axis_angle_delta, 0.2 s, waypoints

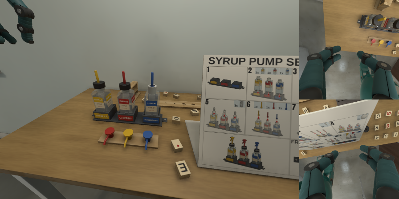R 413 -447 278, 1 -2 -100, -14 -99 1, 53, tips 0 -36 145, 12 34 147, -12 34 146. L 440 367 308, 0 0 -100, 8 -100 0, 40, tips 0 29 145, 12 -28 147, -12 -28 146. Base. Head 7 29. Camera 198 11 288, 87 11 -48, 12 -99 0

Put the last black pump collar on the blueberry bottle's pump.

right position: 0.2 -5.4 -0.3; rotation: -0.02 0.00 -1.00 14.0; gripper: 5.4; thumb: 0.0 -0.1 0.0; index: 0.0 0.0 0.0; middle: 0.0 0.0 0.0
left position: 0.0 0.0 0.0; gripper: 4.0; thumb: 0.0 0.0 0.0; index: 0.0 0.0 0.0; middle: 0.0 -0.1 0.0
base: 0.0 0.0 0.0
